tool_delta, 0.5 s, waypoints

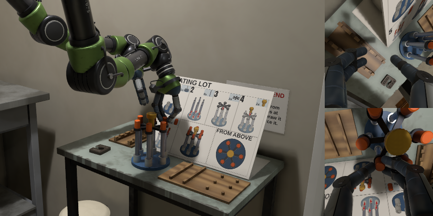R 22 388 1219, -4 100 2, -79 -5 61, 9, tips 0 -14 145, 12 13 146, -12 12 146. L -63 380 1401, 29 94 -18, 4 -20 -98, 44, tips 0 31 145, 12 -30 147, -12 -30 147. Camera 1389, 1 28 96, 100 -3 0

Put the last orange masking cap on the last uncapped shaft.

R500501500500500500506t500496500i500503500m500503500 L501500500500499501501t500500500i500500500m500500500
